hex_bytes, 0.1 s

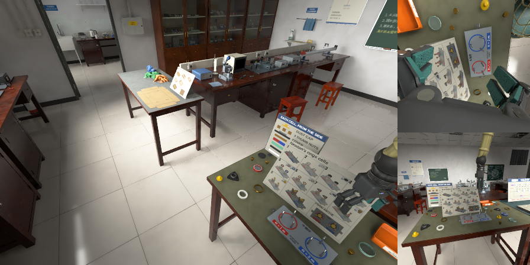R 573 599 371, 0 100 0, -100 0 -10, 112. Base. Head -6 36. Camera 858, 0 58 81, 100 0 0

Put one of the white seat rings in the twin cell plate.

80080080080080080000293F7FC7A9800800
